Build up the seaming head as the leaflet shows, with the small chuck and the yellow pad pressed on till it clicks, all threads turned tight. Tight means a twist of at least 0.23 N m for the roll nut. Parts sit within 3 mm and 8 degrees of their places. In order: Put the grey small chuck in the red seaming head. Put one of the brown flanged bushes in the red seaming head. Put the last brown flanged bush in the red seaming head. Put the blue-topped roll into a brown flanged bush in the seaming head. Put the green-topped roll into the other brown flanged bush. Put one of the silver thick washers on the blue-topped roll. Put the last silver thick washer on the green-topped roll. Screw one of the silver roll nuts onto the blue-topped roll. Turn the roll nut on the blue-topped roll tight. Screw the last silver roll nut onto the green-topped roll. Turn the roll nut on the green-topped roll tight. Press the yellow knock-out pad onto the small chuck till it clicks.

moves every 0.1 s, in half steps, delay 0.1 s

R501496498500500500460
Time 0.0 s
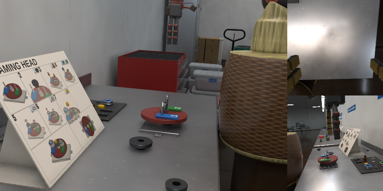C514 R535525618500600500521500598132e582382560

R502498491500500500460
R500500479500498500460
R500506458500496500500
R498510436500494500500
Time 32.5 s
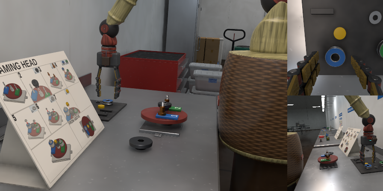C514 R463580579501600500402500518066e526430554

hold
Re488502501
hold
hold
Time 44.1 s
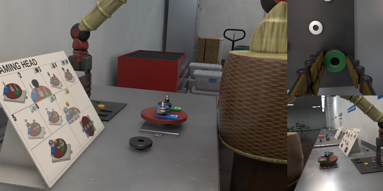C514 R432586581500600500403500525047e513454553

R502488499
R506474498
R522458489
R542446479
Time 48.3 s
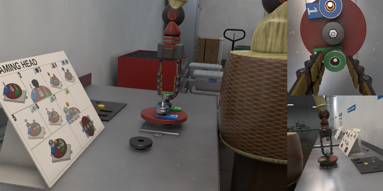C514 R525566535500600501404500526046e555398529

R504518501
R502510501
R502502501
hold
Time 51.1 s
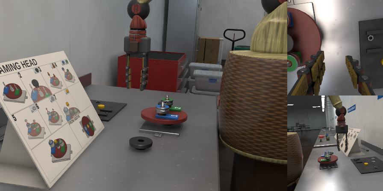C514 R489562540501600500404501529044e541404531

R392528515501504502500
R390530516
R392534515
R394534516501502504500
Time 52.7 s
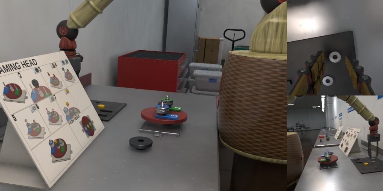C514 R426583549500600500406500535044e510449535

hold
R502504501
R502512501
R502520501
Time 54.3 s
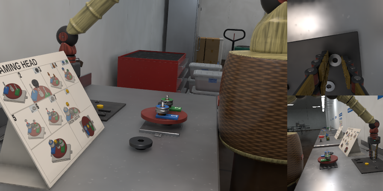C514 R426589550500600500406500535026e509454536

R504490501
R508478500
R522462491
R543450483
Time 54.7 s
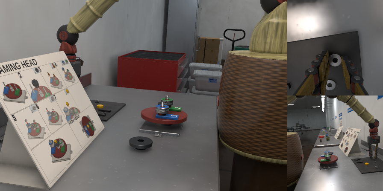C514 R427586549500600500406500535026e510450535

R571446473
R588446466
R599452461
R602458458
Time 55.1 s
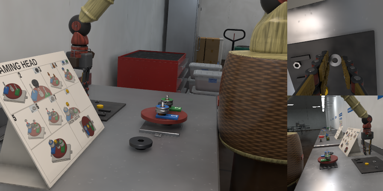C514 R443576542499600501406498535026e518431531

R607462458
R607464458
R607466458
R608468456499498496500
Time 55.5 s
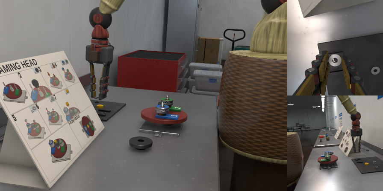C514 R464569533499600501406499535026e529416526

R609470458
R608472456
R609474458
R608474456
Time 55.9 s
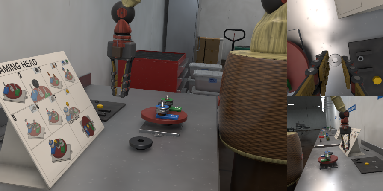C514 R485564524499600501406499534026e540404521

R609478458
R607480458
R599484461
R589488463498498499500
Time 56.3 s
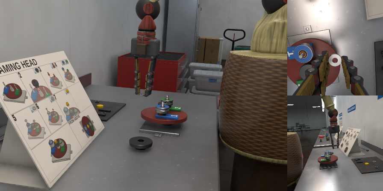C514 R506560515499600501406499534026e552396516

R575494470
R558500479
R538504487
R523506493
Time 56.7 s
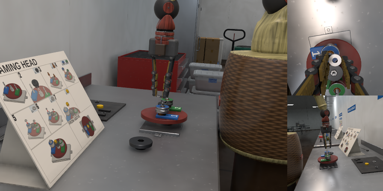C514 R517560510500600500406500533026e556394513

R510504497500500500500
hold
hold
hold
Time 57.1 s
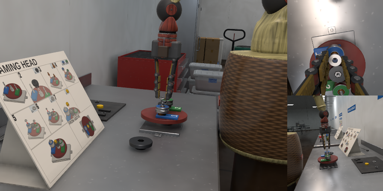C514 R519561509500600500406500533026e556394513

R505504503
R503512503
R503518503
R501518504
R502518501
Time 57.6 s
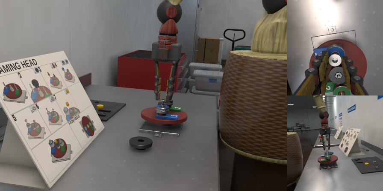C514 R519564509500600500406500533026e554397513

R502518501
R502516501
R502510501
hold
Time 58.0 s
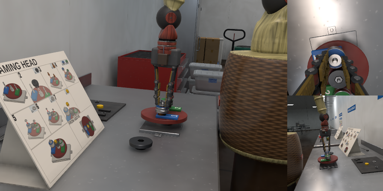C514 R519568509500600500406500533026e551399512

hold
R502502501500500500512
hold
hold
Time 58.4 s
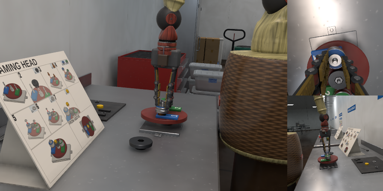C514 R519568509500600500406500533026e551399512

hold
hold
hold
hold
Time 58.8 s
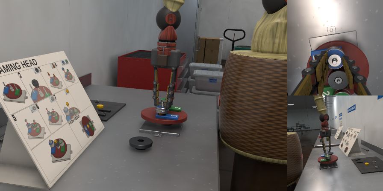C514 R519568509500600500406500533037e551399512

hold
R504494501
R504482501
R501466504
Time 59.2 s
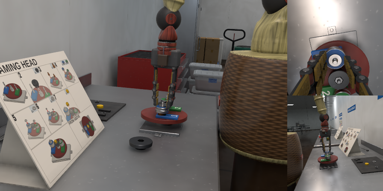C514 R519567509500600500406500533038e552399512

R496450507
R480448516500500500506
R455458530
R430478545
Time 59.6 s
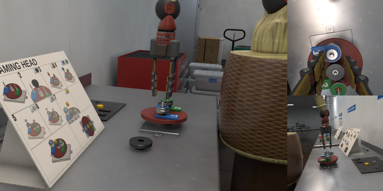C514 R515558512500600500406500533039e556393515

R411496557
R402510564
R401516567
R402522564
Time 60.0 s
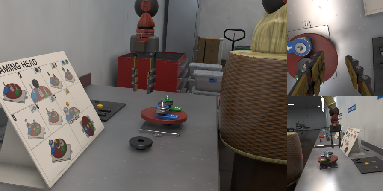C514 R496560524501600500406501533044e547399522

R402524564
R404528563
R404530563
R404534563
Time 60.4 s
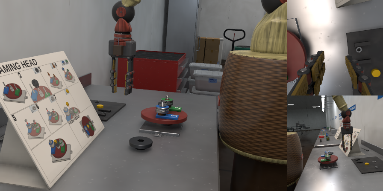C514 R476566537501600500406501533044e535410529

R404536563
R403538562
R405538561
R409538558
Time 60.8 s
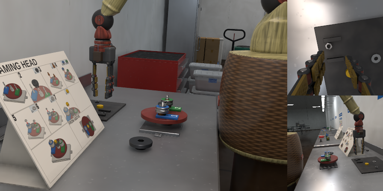C514 R456574550501600500406501533044e523425536

R416534556
R428530546
R442526538
R460520526
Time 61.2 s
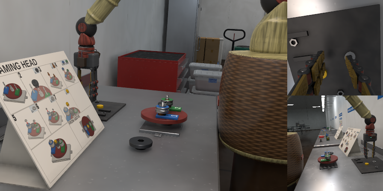C514 R441581560501600500406501533044e516440542

R476512517
R486504508
hold
hold
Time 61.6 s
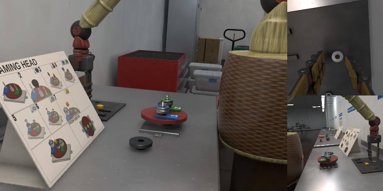C514 R437583562500600500406500533044e514444543

hold
hold
R501504502
R497510503
R497518505
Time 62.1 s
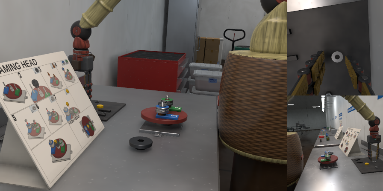C514 R437584562500600500406500533044e514445543

R495518504
R501516502
R501508502501500502472
R502502501
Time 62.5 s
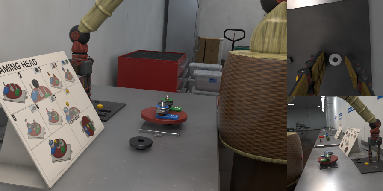C514 R435588563500600500406500533044e513449543

R504502501
hold
hold
R500500500500500500500
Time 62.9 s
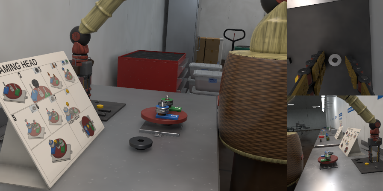C514 R436589563500600500406500533038e513449544

hold
hold
hold
hold
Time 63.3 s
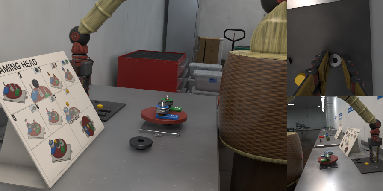C514 R435589563500600500406500533026e513449544

R504488501
R508476500
R526458495500498500500
R549446488
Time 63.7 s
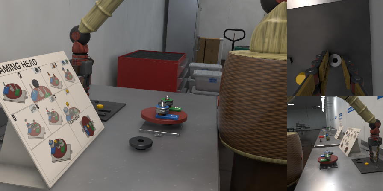C514 R436587563500600500406500533026e514445543

R575442480500498500500
R597444474
R610450470499498498500
R610454470
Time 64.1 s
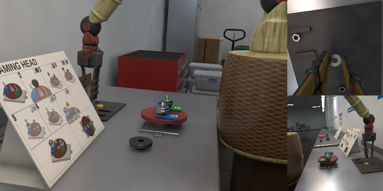C514 R452576558499600501405499532025e524426540

R609460468499498498500
R612464469499498498500
R616466468
R616466468499498496500
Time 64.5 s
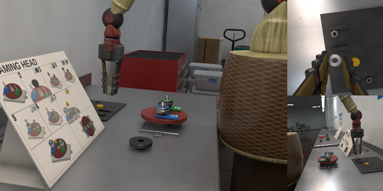C514 R474568551499600501405498530025e536411536

R616468468
R616470468499498498500
R618474470499498498500
R616476468
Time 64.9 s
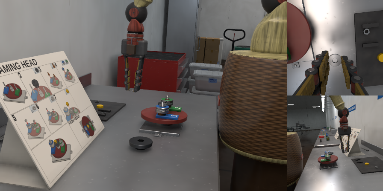C514 R496563544499600501404499529025e548400532

R608482470499498498500
R598486473
R582492480498498499500
R564498483498498499500
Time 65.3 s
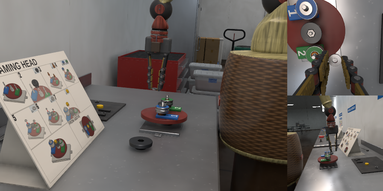C514 R517559538499600501404499528025e559393529

R543506490499498498500
R526508495499498498500
hold
hold
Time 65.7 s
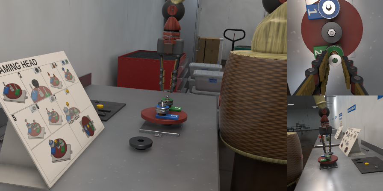C514 R525561535500600500404500527025e560393529

hold
hold
R502504501
R502512499
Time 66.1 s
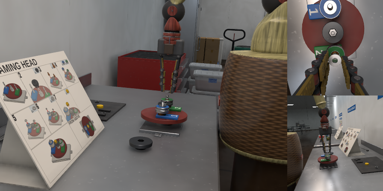C514 R525561535500600500404500527025e560393529

R502518499
R501518502
R502520501
R502520501
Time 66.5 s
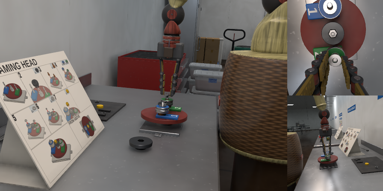C514 R525565535500600500404500527025e556397529

R504516501
R502510501
hold
hold
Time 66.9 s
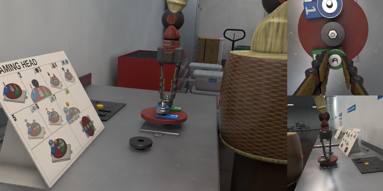C514 R525568535500600500404500527025e554399530

R502500501500500500513
hold
hold
hold
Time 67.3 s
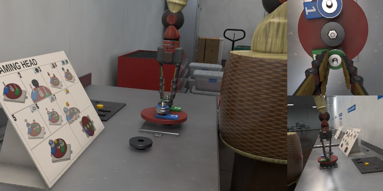C514 R525568535500600500404500527027e554399530

hold
hold
R504498501
R504490501
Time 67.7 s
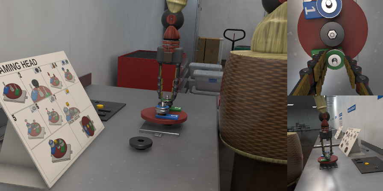C514 R525568535500600500404500527039e554399530

R502478501
R499464502
R495456504500498500500
R476460505500496500500
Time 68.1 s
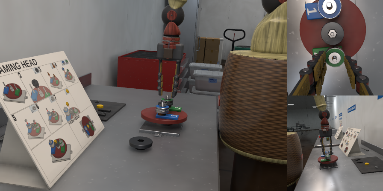C514 R524563535500600500404500526039e558394529

R452472506500496500500
R423490508500496500500
R403504512500494500500
R393514512500494500500
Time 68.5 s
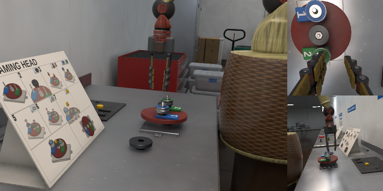C514 R510560537500600500403500523039e554396529

R393522512
R397528511501496502500
R401534512501494502500
R401538512
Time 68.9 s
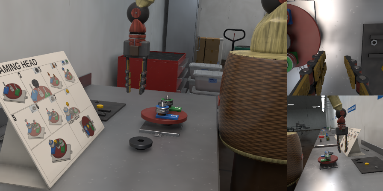C514 R489566539501600500402501520039e541406531

R403542512499496502500
R414544511499494504500
R430546510
R450542506501496504500
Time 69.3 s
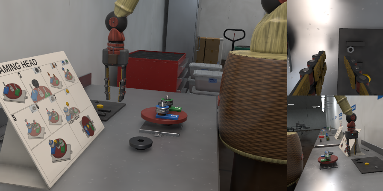C514 R471576542501600500401501517039e529419532

R466538504501496502500
R484528503501496502500
R495518504501496502500
hold
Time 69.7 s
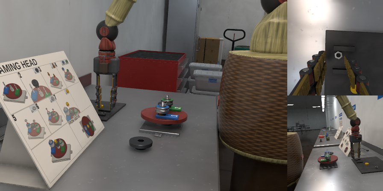C514 R465582542501600500401501514039e524426532

hold
R502496501
hold
hold
R502504501
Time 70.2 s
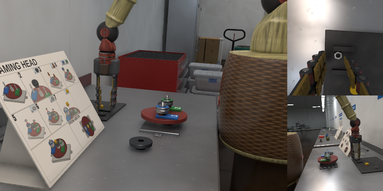C514 R465583542500600501401500513039e524426532

R502512501
R502520501
R503520503
R503516503
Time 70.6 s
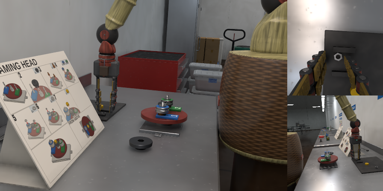C514 R465586542500600500401500513039e523429533

R502508501498500501469
R502504501
R504502501
hold
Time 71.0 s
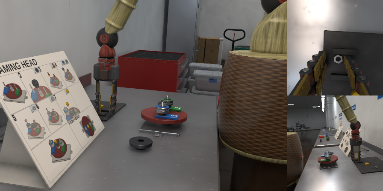C514 R465588542500600500401500513038e522431533

R502498501
R502498501
hold
hold
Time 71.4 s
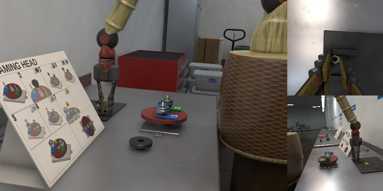C514 R465589542500600500401500513017e522431533

hold
hold
R502486501
R504474501500498500500
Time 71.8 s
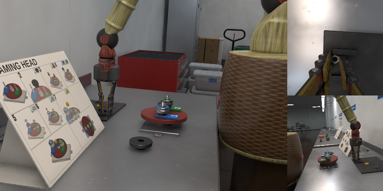C514 R465589542500600500401500513016e522430533

R513454494501488502500
R529442485500476500500
R552434470500460500500
R571436458499446498500
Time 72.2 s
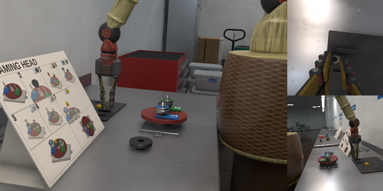C514 R469580540500600500400500502016e528420531

R585440450500440500500
R591446446499440498500
R594452445499440498500
R594456445499438498500
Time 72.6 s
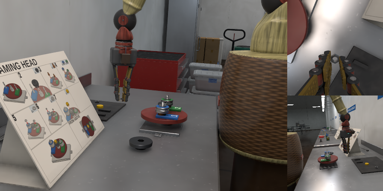C514 R485569530499600500407499462016e540407524

R596460445499438498500
R594464443499438498500
R589470447499438498500
R582478451499438498500
